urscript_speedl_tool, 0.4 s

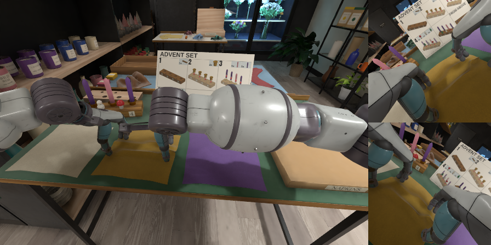R -61 410 396, 0 100 -1, -7 1 100, 58, tips 21 19 153, 30 97 155, 6 98 154. L -244 413 426, 0 100 -4, -27 -4 -96, 68, tips 21 -14 153, 30 -102 155, 6 -103 154. Base. Head 4 37. Camera 446, 0 60 80, 100 0 0

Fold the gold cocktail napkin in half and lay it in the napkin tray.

speedl(in_tool([0.000, -0.001, 0.006, 0.00, 0.00, 0.00]), a=5) # right
rq_move(86) # right
set_thumb([0.000, -0.023, 0.000]) # right
set_index([0.000, 0.023, 0.000]) # right
set_middle([0.000, 0.023, 0.000]) # right
speedl(in_tool([0.000, 0.000, 0.003, 0.00, 0.00, 0.00]), a=5) # left
rq_move(43) # left
set_thumb([0.000, 0.028, 0.000]) # left
set_index([0.000, -0.026, 0.000]) # left
set_middle([0.000, -0.030, 0.000]) # left
set_base([0.000, 0.000, 0.000])
set_head([0.00, 0.00])
